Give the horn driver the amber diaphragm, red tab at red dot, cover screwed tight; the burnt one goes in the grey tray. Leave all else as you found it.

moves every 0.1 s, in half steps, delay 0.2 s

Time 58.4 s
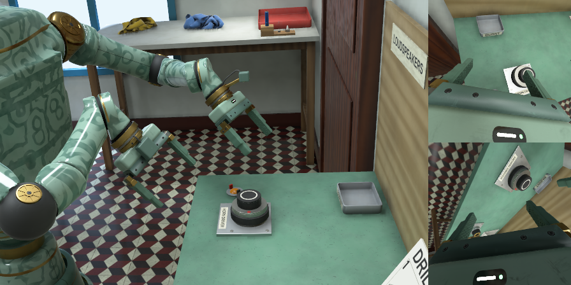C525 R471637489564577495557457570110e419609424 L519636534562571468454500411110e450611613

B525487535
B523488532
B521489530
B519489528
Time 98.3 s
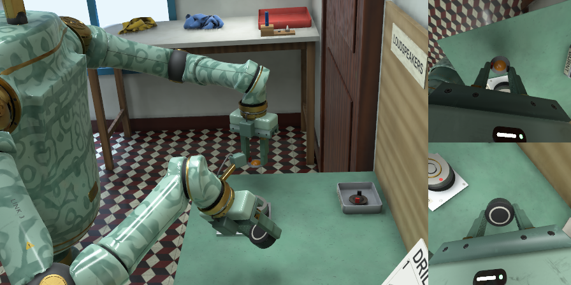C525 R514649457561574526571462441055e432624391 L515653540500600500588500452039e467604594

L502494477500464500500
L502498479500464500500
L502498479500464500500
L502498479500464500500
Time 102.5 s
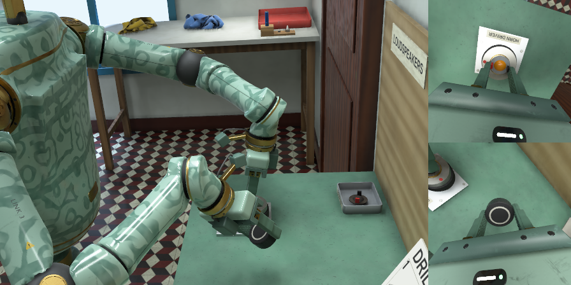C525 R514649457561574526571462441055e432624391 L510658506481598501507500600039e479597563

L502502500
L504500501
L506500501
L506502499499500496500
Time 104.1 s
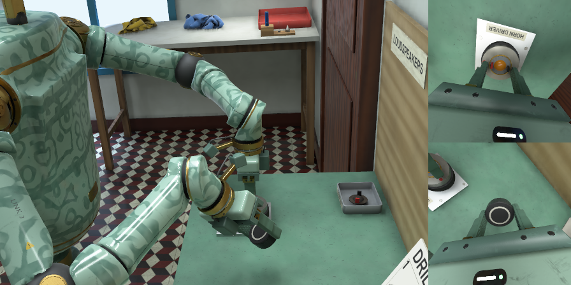C525 R514649457561574526571462441055e432624391 L510661506500600500507500600051e477600569

L498492500
L500484500
R498498509497498505500 L500470502
R494500522494494509500 L501458504
R491500538489490516500 L505452515501500496500
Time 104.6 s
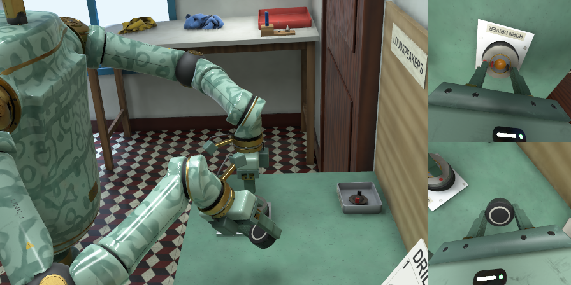C525 R514649457561575526571462441055e432624391 L510658506501600500507500600051e477599570

R489498551486488523500 L510454533500502490500
R487498558483486528500 L520462559497506482500
R485496560481486528500 L528472582495508473500
R483496562483486528500 L530480592494508469500
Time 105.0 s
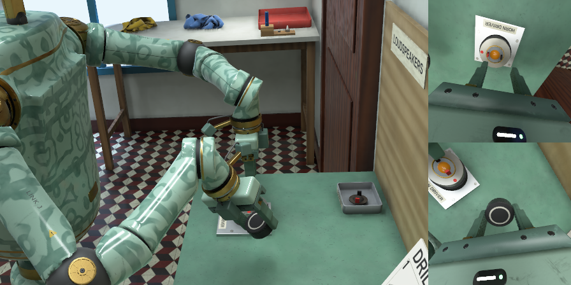C525 R512649467547585523581469450055e441623398 L512648511507600499509500600051e478593574

R483496560483484528500 L531480596496508468500
R485496558483484528500 L533480596496508468500
R485496558483486528500 L533480598494508467500
R487494558483486526500 L531480596494508467500
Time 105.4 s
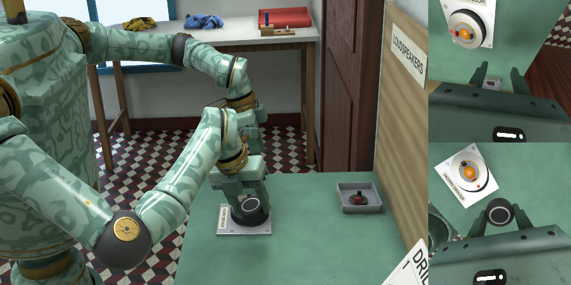C525 R509649480525596515591482464055e455617412 L519643532530595494515501599051e470593595

R486494554485486525500 L529480588496506470500
R489494539487490519500 L521484565498504478500
R494496523492494512500 L514490540497504484500
R496498511 L508494519
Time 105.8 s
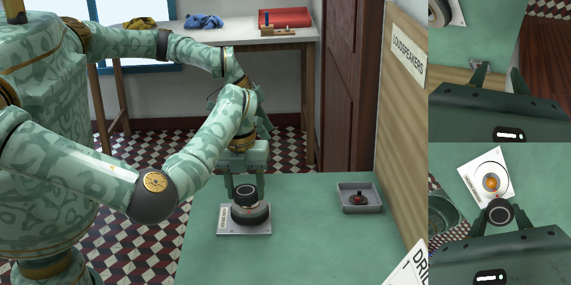C525 R506648493504600504597497475055e465608429 L526639552551585489521500598051e456593614

L501498504
hold
hold
hold
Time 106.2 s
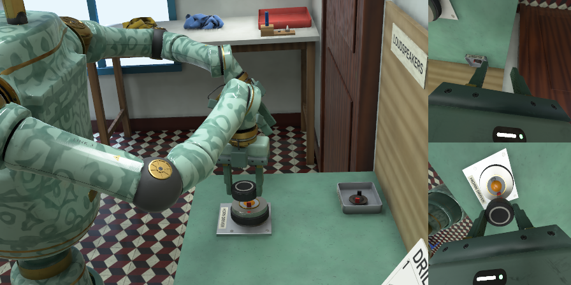C525 R506648495500600502597500477055e467606434 L527638556555583487522500597051e451593618

hold
R502504510
R505512524
R508518539
R511520545
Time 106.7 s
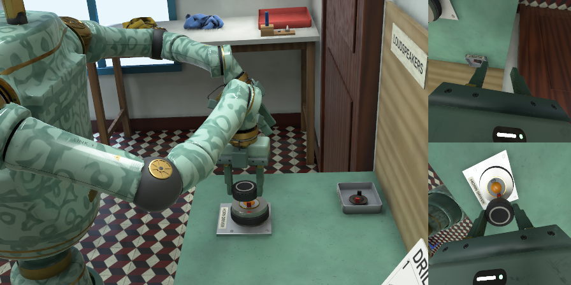C525 R506649496500600502597500477055e467606435 L527638556555583487522500598051e451593618

R509524535
R504526522
R502522510
R500518502
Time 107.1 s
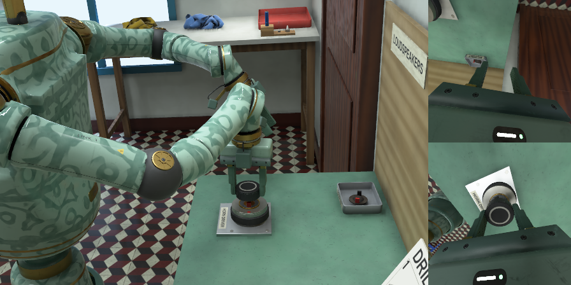C525 R508654505500600502597500477055e466607445 L527638556555583487522500598051e451593618

hold
hold
hold
hold
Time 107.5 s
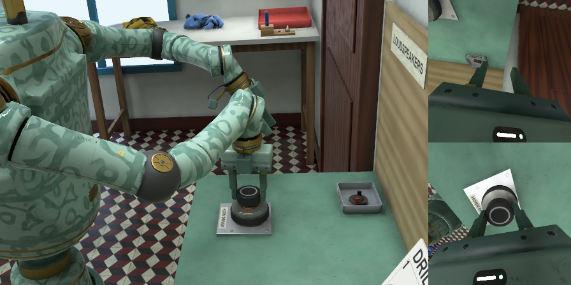C525 R508657505501600502597500477055e465609446 L527638556555583487522500598051e451593618

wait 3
R498500500
R498504500
R498508500
R498508500
R500506500
R500506500
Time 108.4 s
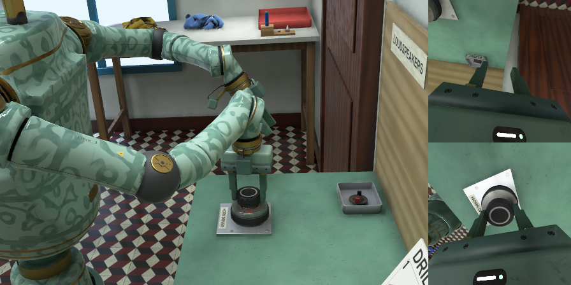C525 R508658505501600502597500477055e465609446 L527638556555583487522500598051e451593618

hold
hold
R498500500500546500500
R498500500500592500500
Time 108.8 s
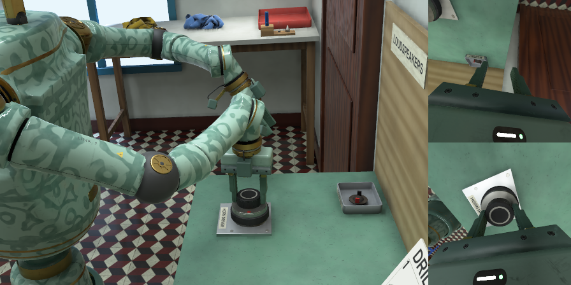C525 R508660505501600502597500477055e464609447 L527638556555583487522500598051e451593618

R498500500500606500500
R498500500500608500500
R498500500500608500500
R498500500500608502500
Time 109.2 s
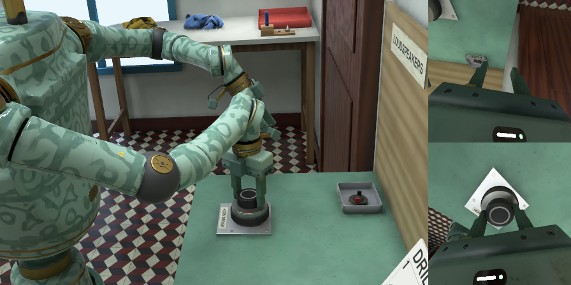C525 R509660505501600502570501429055e465609447 L527638556555583487522500598051e451593618

R498500500500608502500e497504505
R498500500500608500500
R498500500500608500500
R498500500500608502500
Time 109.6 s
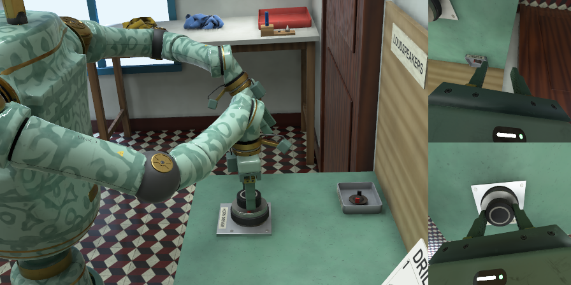C525 R509660505501600502494502400055e464609447 L527638556555583487522500598051e451593618

R498500500500608502500
R498500500500608500500
R498500500500608500500
R498500500502608502500
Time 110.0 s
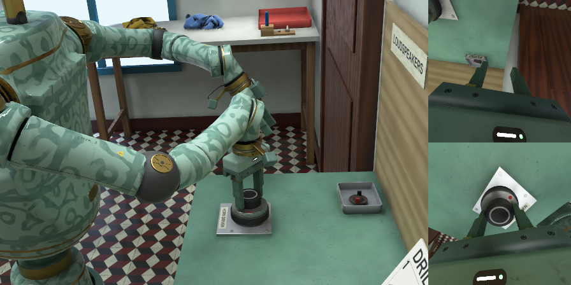C525 R509660505501600502422502437055e465609447 L527638556555583487522500598051e451593618

R498500500502610502500
R498500500500610500500
R498500500500608500500
R500500500500608502500
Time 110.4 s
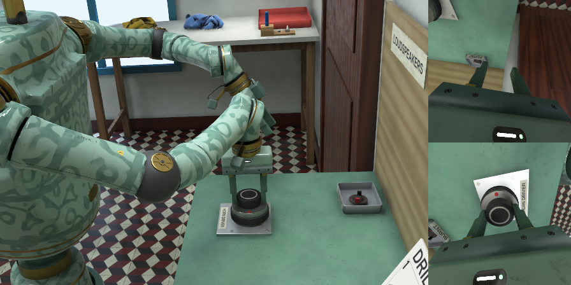C525 R508660505501600502401501515055e465609446 L527638556555583487522500598051e451593618

R500500500500610502500
R500500500502608500500
R500500500502608500500
R500500500502608500500
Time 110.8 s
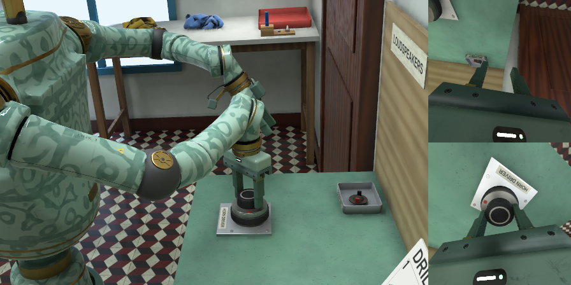C525 R508660505501600502445499583055e465608446 L527638556555583487522500598051e451593618

R500500500502610500500
R500500500502608500500
R500500500502606500500
R500500500502600500500
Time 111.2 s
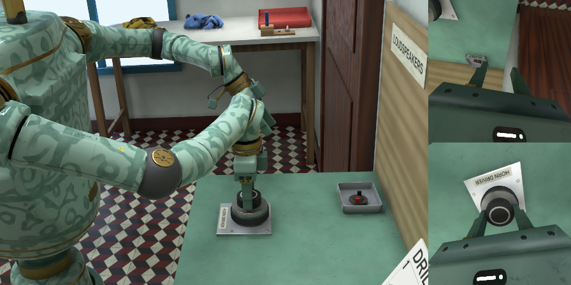C525 R508660505501600502525498597055e466607446 L527638556555583487522500598051e451593618

R500500500502564500500
R500500500502522500512
hold
hold
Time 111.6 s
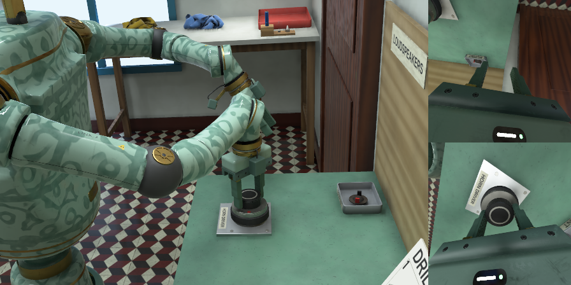C525 R508660505500600502580499560055e466606446 L527638556555583487522500598051e451593618

hold
R498500500500492500500
R498500500500454500500
R498498500500412500500
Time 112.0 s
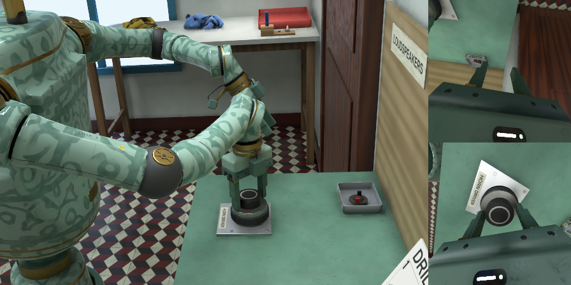C525 R508660505501600502581498558067e466606445 L527638556555583487522500598051e451593618

R500498500500394500500
R500498500500392500500
R500500500500390498500
R500500500500390498500
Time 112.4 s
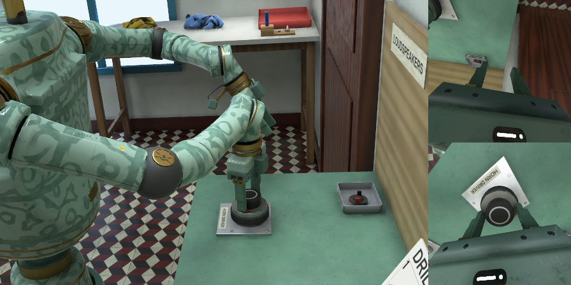C525 R508660505500600502538498592067e466607446 L527638556555583487522500598051e451593618

R500498498500392500500
R498498500500394500500
R498500500500392500500
R498500500500390500500
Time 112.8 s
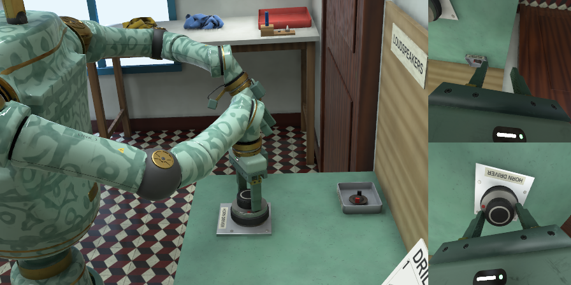C525 R509660505501600502457498590067e465608446 L527638556555583487522500598051e451593618

R500500500500392500500
R500498500500394500500
R498498498500394498500
R498500498500392498500
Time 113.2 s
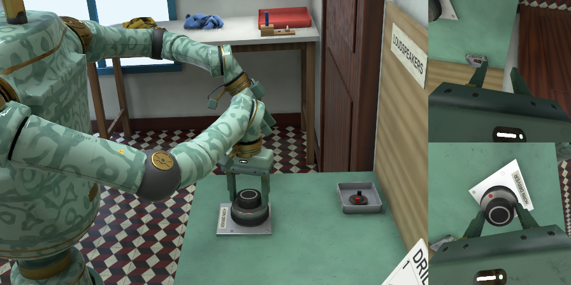C525 R509660506500600502404500528067e465608446 L527638556555583487522500598051e451593618

R500500500500390500500
R500498500500390500500
R500498500500392500500
R500498500500392500500
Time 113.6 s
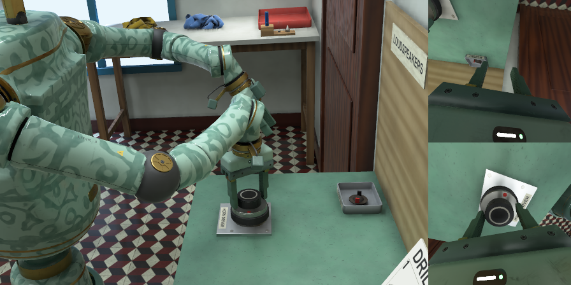C525 R508660505500600502415501448067e465609447 L527638556555583487522500598051e451593618

R498500500502394500500
R498500500502390498500
R500498500500392498500
R500498500500392500500
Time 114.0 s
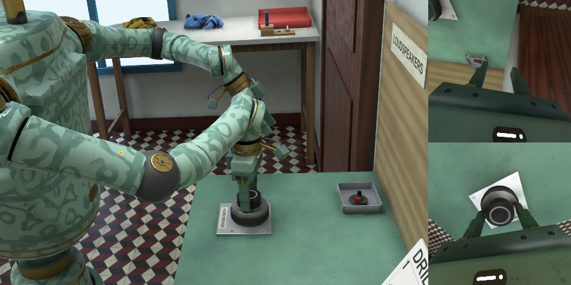C525 R508660505500600502481502402067e464609447 L527638556555583487522500598051e451593618

R498500500500392500500
R498500498500392500500
R498498498500392500500
R500498500500398500500
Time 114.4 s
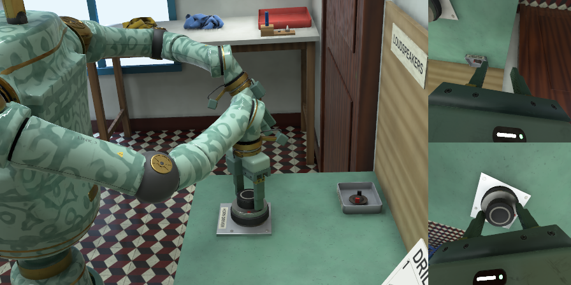C525 R508660505500600502560501420067e464610447 L527638556555583487522500598051e451593618

R500500500502438500500
R498500500502478500500
hold
hold
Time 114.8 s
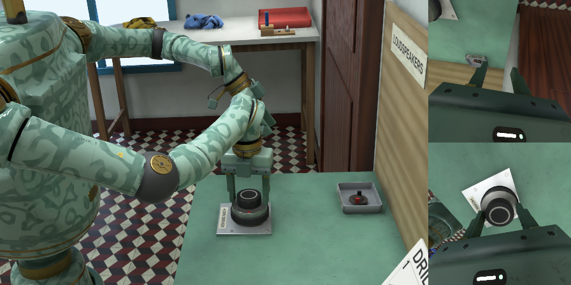C525 R508660505500600502597500476067e464610447 L527638556555583487522500598051e451593618

R500498500500500500460
R500498500500500500460
R498498500500500500460
R498498500500500500490
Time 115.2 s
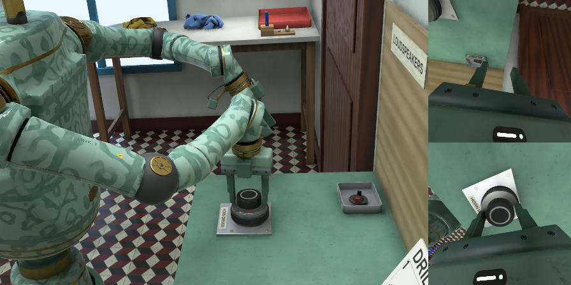C525 R508660505500600502597500477056e464610447 L527638556555583487522500598051e451593618

R498498500500500500490
R498498500500500500490
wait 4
R498498500500546500500
R498498500500594500500
R498498500500608500500
R498498500500608500500
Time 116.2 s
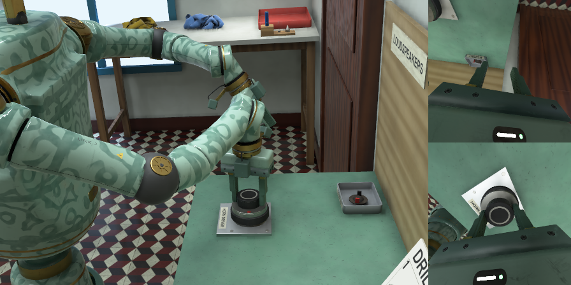C525 R508660505501600502589501454055e464610447 L527638556555583487522500598051e451593618

R498498500500608500500
R498498500500606500500
R500498500500608502500
R500498500500610502500
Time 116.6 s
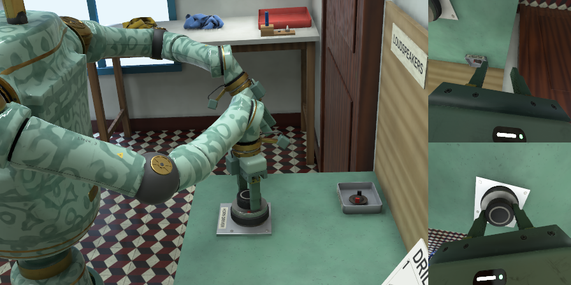C525 R508660505501600502526502403055e464610446 L527638556555583487522500598051e451593618

R500498500500608500500
R500498500500608500500
R500498500500608502500
R500498500500608502500
